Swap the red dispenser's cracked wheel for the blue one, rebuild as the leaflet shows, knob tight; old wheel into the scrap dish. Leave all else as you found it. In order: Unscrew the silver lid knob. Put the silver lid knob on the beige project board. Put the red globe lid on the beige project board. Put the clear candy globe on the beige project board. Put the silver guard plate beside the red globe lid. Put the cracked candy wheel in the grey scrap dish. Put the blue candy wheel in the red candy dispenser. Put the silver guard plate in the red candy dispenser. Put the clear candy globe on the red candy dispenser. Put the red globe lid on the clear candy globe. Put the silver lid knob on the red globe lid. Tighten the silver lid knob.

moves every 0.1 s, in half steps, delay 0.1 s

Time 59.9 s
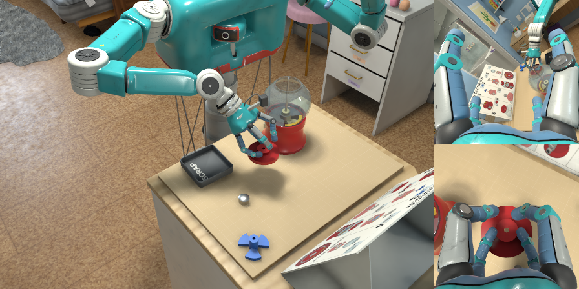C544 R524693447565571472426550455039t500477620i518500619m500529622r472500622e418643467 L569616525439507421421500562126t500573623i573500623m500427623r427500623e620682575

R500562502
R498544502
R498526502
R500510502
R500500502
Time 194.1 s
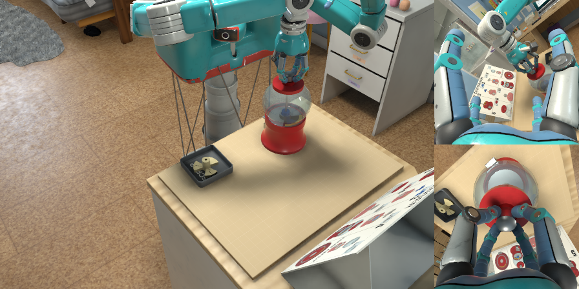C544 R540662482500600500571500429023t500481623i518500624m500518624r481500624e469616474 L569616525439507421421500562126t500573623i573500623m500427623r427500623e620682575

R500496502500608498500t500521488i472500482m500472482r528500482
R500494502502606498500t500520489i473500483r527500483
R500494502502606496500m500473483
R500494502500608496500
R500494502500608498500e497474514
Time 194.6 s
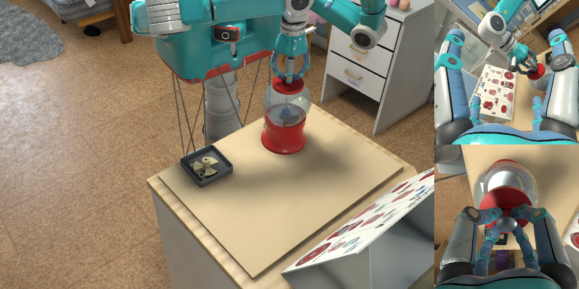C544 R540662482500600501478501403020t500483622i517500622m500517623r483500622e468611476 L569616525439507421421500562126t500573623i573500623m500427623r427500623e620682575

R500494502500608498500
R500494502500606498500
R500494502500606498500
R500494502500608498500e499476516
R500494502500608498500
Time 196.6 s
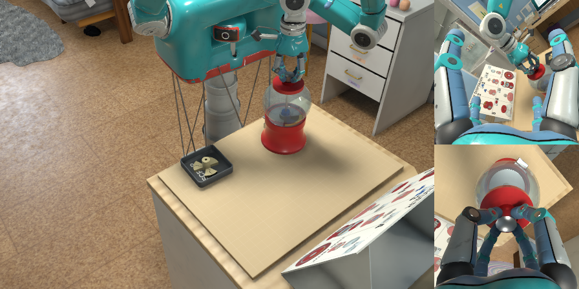C544 R540662482499600500588500547020t500483623i517500622m500517623r483500622e472587497 L569616525439507421421500562126t500573623i573500623m500427623r427500623e620682575

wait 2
Rt500515492i479500488m500479488r521500488
Rt500505498i492500497m500492497r508500497
R500492502500496500500t500499500i501500500m500501500r499500500
R500494502500494500500t500498500i502500500m500502500r498500500
R500494502498484500500t500497499i503500499m500503499r497500499
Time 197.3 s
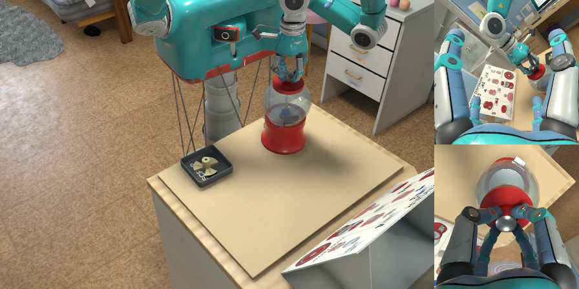C544 R540662482500600500590500544023t500481623i518500623m500518623r482500623e472587498 L569616525439507421421500562126t500573623i573500623m500427623r427500623e620682575

R500496502498468500500t500497499i503500499m500504499r496500499
R498498502500436502500t500496500i505500500m500505500r495500500e495510486
R498500500500408502500t500496500
R498500502498396502500t500498501m500503501
R498498502498394502500t500499500
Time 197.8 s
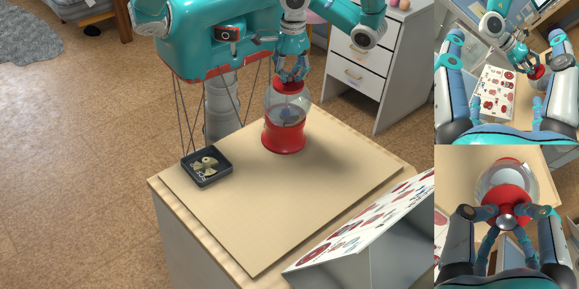C544 R540662482500600500560500580033t500476623i523500623m500523623r477500623e470589494 L569616525439507421421500562126t500573623i573500623m500427623r427500623e620682575

R498498502498392502500
R500498500498392502500m500501500
R498498502498394502500
R498498502500394502500e495520480
R498498502500392502500
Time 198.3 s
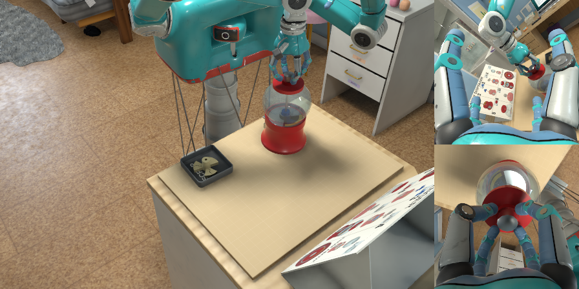C544 R540662482500600500464500593036t500475623i525500623m500524623r476500623e468596486 L569616525439507421421500562126t500573623i573500623m500427623r427500623e620682575

R500496502498392502500
R500498502498392502500
R500498502500394502500
R498498500500394502500
R498498500498392500500e497518486
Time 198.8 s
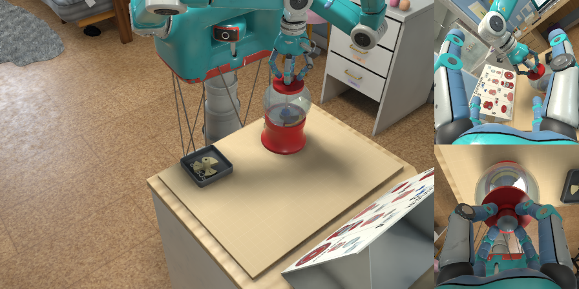C544 R540662482500600500402500518036t500475623i525500623m500525623r476500623e468602481 L569616525439507421421500562126t500573623i573500623m500427623r427500623e620682575

R498498502498392500500
R500496504498392502500
R500498502500392502500
R500498502500394502500
R498498502498394502500e502516492
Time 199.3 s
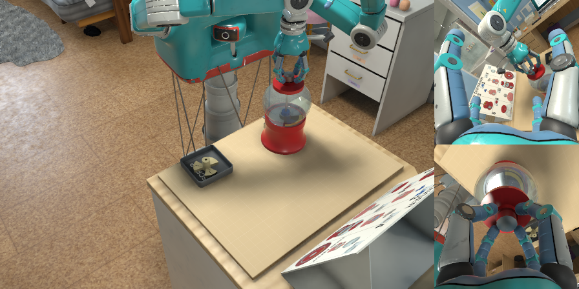C544 R540662482500600500433500425036t500475623i525500623m500525623r476500623e467608477 L569616525439507421421500562126t500573623i573500623m500427623r427500623e620682575

R498498502498392502500
R500496502498392502500
R500498502500392502500
R498498502500392502500
R498498502498394502500e502512494
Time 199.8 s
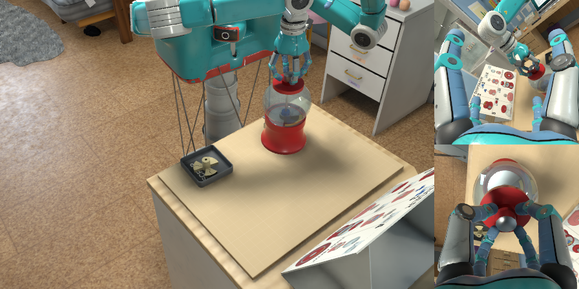C544 R540662482500600500529500404036t500475623i525500623m500525623r476500623e468614474 L569616525439507421421500562126t500573623i573500623m500427623r427500623e620682575

R500496502498394502500
R500496502500400502500
R500498500500438502500
R500498502500478500500
hold
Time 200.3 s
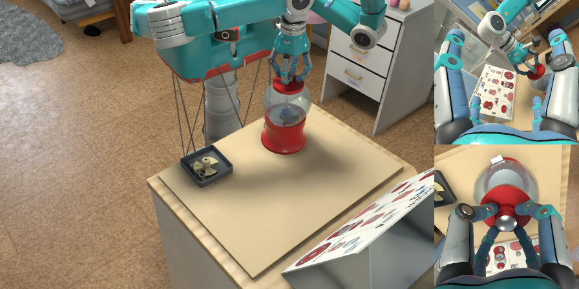C544 R540662482500600500592500460036t500475623i525500623m500525623r476500623e469617473 L569616525439507421421500562126t500573623i573500623m500427623r427500623e620682575

hold
Rt500504500i496500500m500496500r503500500
Rt500505500i495500500m500495500r504500500
R498496500500502500500m500495500
R498496502500506500500t500505500i495500500m500495500r504500500
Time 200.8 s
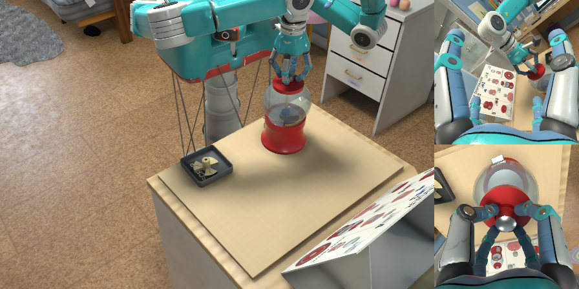C544 R540662482500600500592500462031t500478623i522500623m500522623r477500623e469618473 L569616525439507421421500562126t500573623i573500623m500427623r427500623e620682575

R498498502500516500500t500505500i495500500m500495500r504500500
R500498502500532500500t500503500i495500500m500495500r504500500
R500498502500564498500t500504498i494500497m500494497r505500498
R500500502500594498500t500514492i481500489m500480489r518500490e496482508
R500500500500606498500t500522487i471500480m500470480r529500481
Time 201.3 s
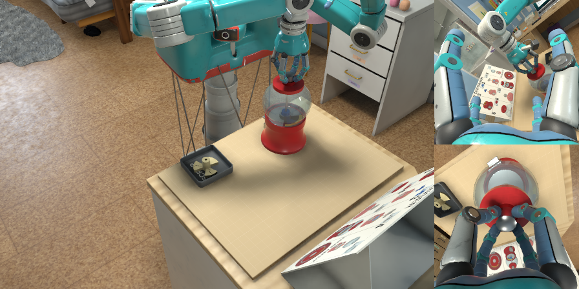C544 R540662482500600500578500437024t500481624i518500624m500519624r480500623e469616473 L569616525439507421421500562126t500573623i573500623m500427623r427500623e620682575

R500498502500608498500t500524485i468500477m500468476r532500478
R498496502500610498500t500523486i469500479m500468478
R500496502502610498500i470500479m500469478r530500480e495478510
R500496502502610498500
R500496502500610498500
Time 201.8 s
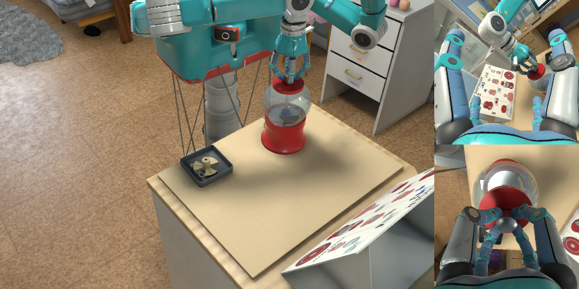C544 R540662482499600500487500401020t500483622i516500622m500517622r483500622e468611476 L569616524439507421421500562126t500573623i573500623m500427623r427500623e620682575

R500496502500608498500
R500496502500608496500
R500496502500610496500e497474514
R500498502500610498500
R500498504500610498500
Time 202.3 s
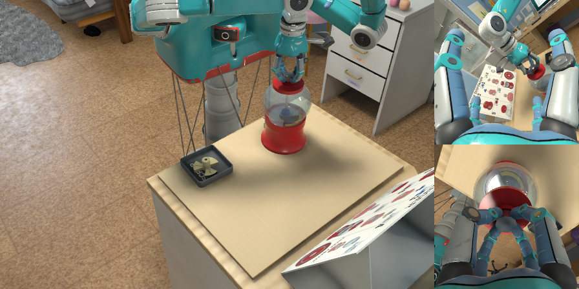C544 R540662482500600500408500461020t500483622i516500622m500516622r482500622e467606479 L569616525439507421421500562126t500573623i573500623m500427623r427500623e620682575

R500498504502610498500
R500498502502610498500e501476518
R502498502500610498500
R502498502500610498500
R502498502500608496500
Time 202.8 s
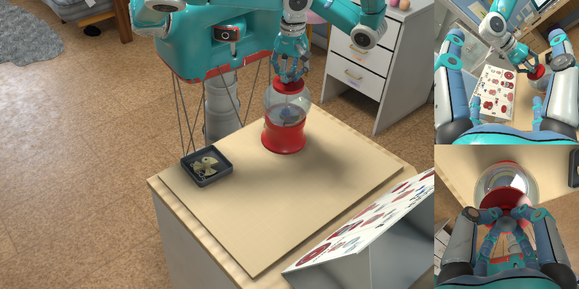C544 R540662482500600500420500559020t500483622i516500622m500516622r483500622e468599483 L569616525439507421421500562126t500573623i573500623m500427623r427500623e620682575

R502498502500610498500e505474524
R502498502500610498500
R502498502500610498500
R500498502500606498500
R502498502500590498500
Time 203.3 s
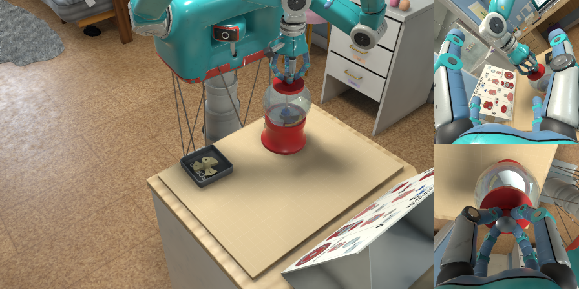C544 R540662482500600500510500599020t500483622i516500622m500516622r483500622e469593489 L569616525439507421421500562126t500573623i573500623m500427623r427500623e620682575

R502498502500572498500
R502498500500560498500e507486520
R502498500500550498500
R502498502500540498500
R500498500498536498500
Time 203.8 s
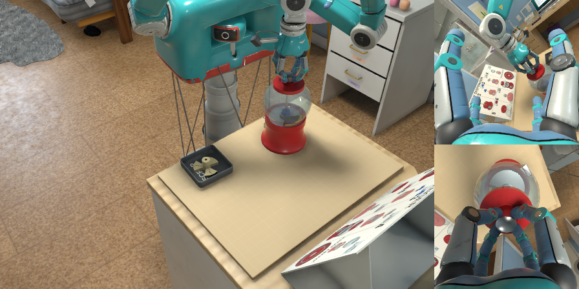C544 R540662482499600500569500572020t500483622i517500622m500517622r482500622e471589494 L569616525439507421421500562126t500573623i573500623m500427623r427500623e620682575

R500498500498532498500
R500498502500528498500
R500498500500526498500
R500498500498522500500
R500498502498514500500
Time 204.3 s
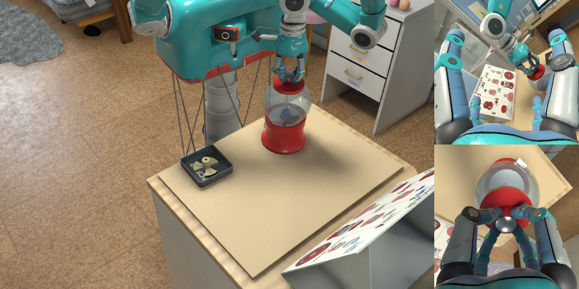C544 R540662482500600501587500549020t500483622i517500622m500517622r482500622e471587497 L569616525439507421421500562126t500573623i573500623m500427623r427500623e620682575

hold
Ri470499479m500470480r530499479
hold
R500498500500504500500
R500498500500518500500
R500498500498532498500
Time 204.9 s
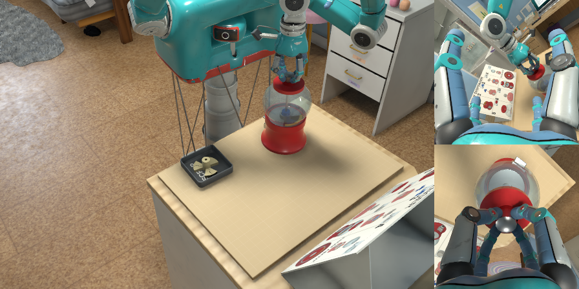C544 R540662482500600501590500544020t500483622i517500622m500517622r482500622e472587497 L569616525439507421421500562126t500573623i573500623m500427623r427500623e620682575

R500500502498536498500
R500500500500534500500
R500500500500532500500
R500500502498530500500
R500500500498528500500
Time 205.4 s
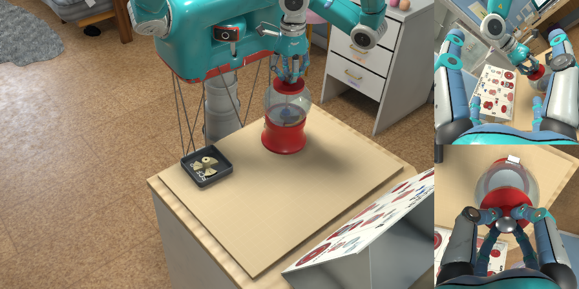C544 R540663482500600501599500516020t500483622i516500622m500517622r482500622e473586500 L569616525439507421421500562126t500573623i573500623m500427623r427500623e620682575

R500500500500524500500
R500500500500516500500
hold
hold
Rt500518490i477499486m499476486r524499485
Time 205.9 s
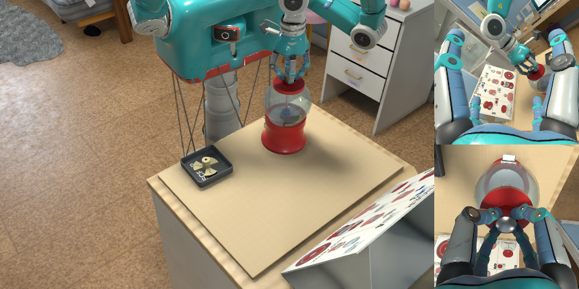C544 R540662482500600500600500500022t500482623i517500622m500517622r482500622e474585501 L569616525439507421421500562126t500573623i573500623m500427623r427500623e620682575

Rt500506497i491500496m500491496r509500496
Rt500499500i501500500m500501500r499500500
R500498500t500498500i502500500m500502500r498500500
R500482502t500497500i503500500m500503500r497500500
R496462504t500497500i503500500m500504500r496500500
R485442511t500487500i513500500m500513500r488500500
R469438520t500480500i521500501m500521501r480500501
R448456535i519500501
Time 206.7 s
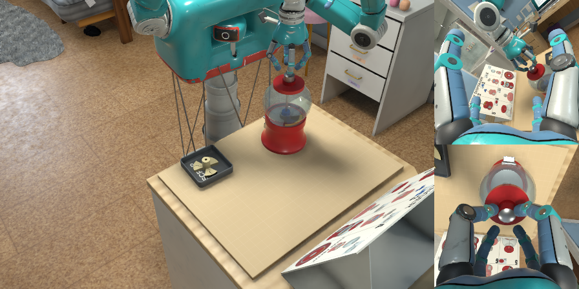C544 R538654483500600500600500499039t500473623i525500622m500525623r474500623e471583503 L569616525439507421421500562126t500573623i573500623m500427623r427500623e620682575

R429478546
R419488551t500496500i506500500
R419492551502500500500
R425494549
R431494544m500501500
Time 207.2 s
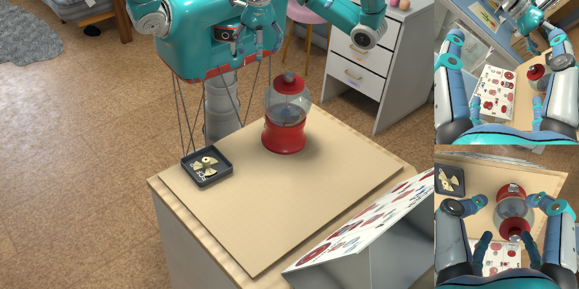C544 R519649495500600500600500499069t500459623i541500623m500541623r459500623e452574510 L569616525439507421421500562126t500573623i573500623m500427623r427500623e620682575

R448494533e450488525
R465494522e469490520
R483496513
hold
hold
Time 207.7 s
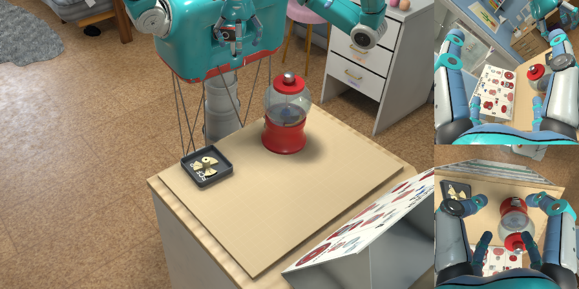C544 R508648502500600500600500499069t500459623i541500623m500541623r459500623e440570515 L569616525439507421421500562126t500573623i573500623m500427623r427500623e620682575

hold
hold
hold
hold
hold
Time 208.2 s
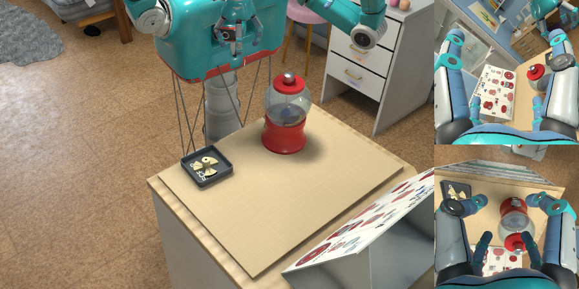C544 R509648502500600500600500499069t500459623i541500623m500541623r459500623e440570515 L569616525439507421421500562126t500573623i573500623m500427623r427500623e620682575

hold
hold
hold
hold
hold
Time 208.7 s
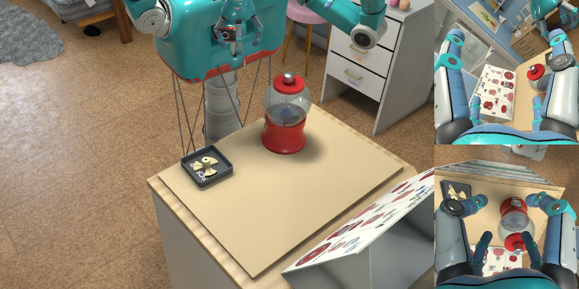C544 R509648502500600500600500499069t500459623i541500623m500541623r459500623e440570515 L569616525439507421421500562126t500573623i573500623m500427623r427500623e620682575

done
